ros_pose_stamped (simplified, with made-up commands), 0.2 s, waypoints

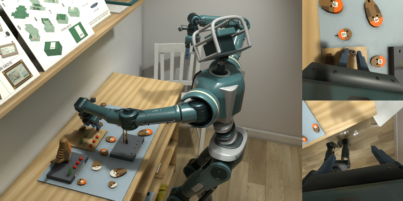R 287 -302 1187, 0 0 -100, 0 -100 0, 110. L 602 258 903, -4 -44 -90, -100 9 0, 25. Base. Camera -300 1431 1979, 37 -76 -53, -89 -45 2
right_pose: {position: {x: 0.2872, y: -0.3017, z: 1.1871}, orientation: {x: 1.000, y: 0.000, z: 0.000, w: 0.000}}
right_gripper: {position: 0.1100}
left_pose: {position: {x: 0.6023, y: 0.2584, z: 0.9028}, orientation: {x: 0.658, y: -0.719, z: 0.151, w: 0.167}}
left_gripper: {position: 0.0250}
base: {forward: 0.0000, left: 0.0000, turn_left: 0.000}

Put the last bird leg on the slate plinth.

right_pose: {position: {x: 0.2871, y: -0.3018, z: 1.1872}, orientation: {x: 1.000, y: 0.000, z: 0.000, w: 0.000}}
left_pose: {position: {x: 0.6021, y: 0.2581, z: 0.8924}, orientation: {x: 0.657, y: -0.719, z: 0.152, w: 0.166}}
base: {forward: 0.0000, left: 0.0001, turn_left: 0.000}
